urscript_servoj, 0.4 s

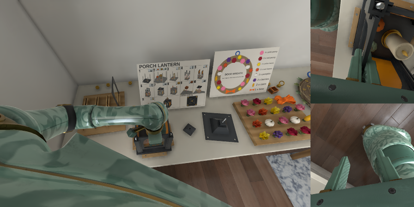R joints 53 78 -123 139 40 -69 22, 123 -313 160, 1 -1 -100, -99 12 -1, 48. L joints 29 32 -65 118 80 -122 53, 285 119 175, 0 0 -100, 86 51 0, 4. Torso joints 488. Base. Head 24 55. Camera 92 29 754, 52 23 -82, 40 -92 0
servoj([0.9276, 1.3617, -2.1537, 2.4250, 0.6979, -1.2097, 0.3802]) # right
rq_move(143) # right
servoj([0.4980, 0.5535, -1.1366, 2.0575, 1.3897, -2.1295, 0.9177]) # left
rq_move(245) # left
set_torso([0.488])
set_base([0.000, 0.000, 0.0000])
set_head([0.4127, 0.9644])

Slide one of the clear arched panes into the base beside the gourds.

servoj([0.4626, 0.5448, -1.1396, 2.0013, 1.2997, -2.0458, 0.8368]) # left
rq_move(254) # left
set_base([0.000, 0.000, -0.0003])
set_head([0.4133, 0.9625])
